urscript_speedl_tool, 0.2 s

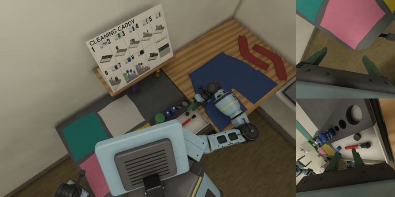R 293 1101 406, -52 76 -40, 77 61 16, 38. L -331 1026 -69, 0 100 0, 85 0 -52, 110. Base. Camera 1210, 0 92 40, 100 0 0

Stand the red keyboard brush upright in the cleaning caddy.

speedl(in_tool([-0.018, 0.023, 0.010, 0.00, 0.02, 0.71]), a=5) # right
rq_move(166) # right
speedl(in_tool([0.000, 0.000, 0.000, 0.00, 0.00, 0.00]), a=5) # left
rq_move(0) # left
set_base([0.000, 0.000, 0.00])
